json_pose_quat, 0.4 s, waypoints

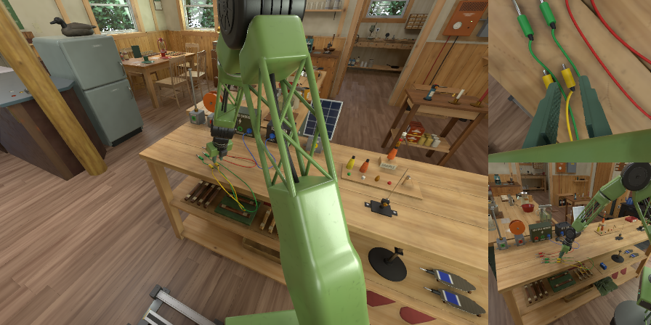R 797 247 916, 33 18 -93, 47 -88 0, 26. Base. Head -6 38. Camera 26 186 1502, 78 -8 -62, -10 -100 0
{"arm": {"position": [0.797, 0.247, 0.916], "rotation": [0.046, -0.952, -0.240, -0.186], "gripper": 0.026}, "base": [0.000, 0.000, 0.000], "head": [-0.096, 0.667]}

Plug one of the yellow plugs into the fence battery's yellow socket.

{"arm": {"position": [0.798, 0.248, 0.915], "rotation": [0.048, -0.950, -0.248, -0.184], "gripper": 0.020}}
